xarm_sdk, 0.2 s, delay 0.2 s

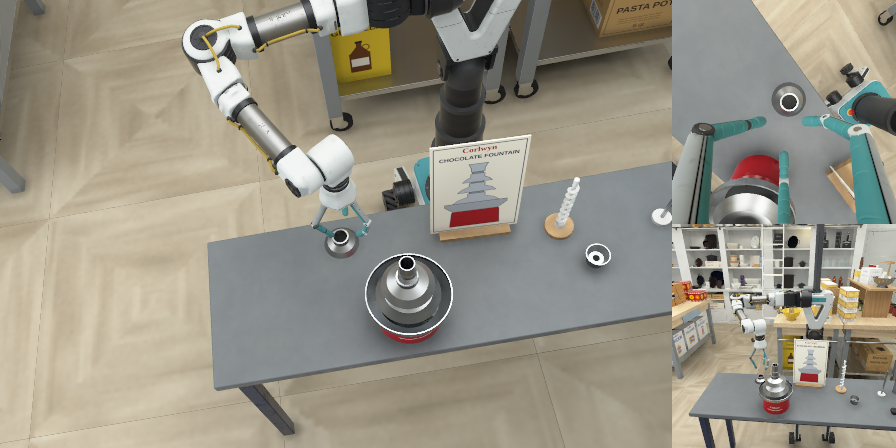R 331 -403 141, 0 0 -100, -29 96 0, 62, tips 0 -37 199, 32 19 200, -33 19 199. Base. Camera 1087 -431 1519, -49 1 -87, 21 97 -11
arm.set_servo_cartesian([330.6, -402.8, 141.3, -179.9, -0.1, -163.0])
arm.set_gripper_position(302)
arm.move_thumb(0.0, -37.4, 199.3)
arm.move_index(32.3, 19.1, 199.9)
arm.move_middle(-32.6, 18.7, 199.3)
base.move(0.0, 0.0, 0.0)

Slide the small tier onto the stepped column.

arm.set_servo_cartesian([298.8, -418.7, 66.5, -179.9, 0.0, -162.9])
arm.set_gripper_position(303)
arm.move_thumb(0.0, -36.9, 199.4)
arm.move_index(32.5, 19.2, 199.9)
arm.move_middle(-32.5, 18.5, 199.4)
base.move(0.0, -0.1, 0.0)
